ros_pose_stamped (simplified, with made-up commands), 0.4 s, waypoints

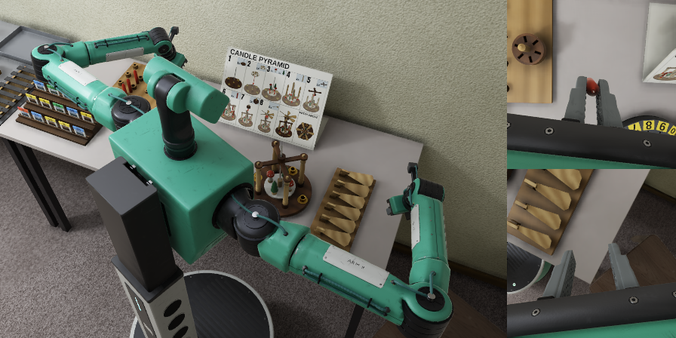R 526 -380 215, 21 35 -91, 85 -52 0, 40. L 467 589 203, 36 11 -93, 27 -96 -1, 12. Base. Camera -389 -718 1473, 44 46 -77, 72 -70 -1
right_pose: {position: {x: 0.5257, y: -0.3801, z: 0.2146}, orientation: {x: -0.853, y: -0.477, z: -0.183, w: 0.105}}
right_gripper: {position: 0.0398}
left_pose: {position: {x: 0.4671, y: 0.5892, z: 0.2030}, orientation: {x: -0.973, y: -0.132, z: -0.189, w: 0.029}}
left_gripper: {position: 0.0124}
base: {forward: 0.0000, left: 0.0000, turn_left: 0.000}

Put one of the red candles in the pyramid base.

right_pose: {position: {x: 0.5258, y: -0.3804, z: 0.2147}, orientation: {x: -0.853, y: -0.477, z: -0.183, w: 0.104}}
left_pose: {position: {x: 0.4643, y: 0.4400, z: 0.2387}, orientation: {x: -0.973, y: -0.131, z: -0.188, w: 0.027}}
left_gripper: {position: 0.0000}
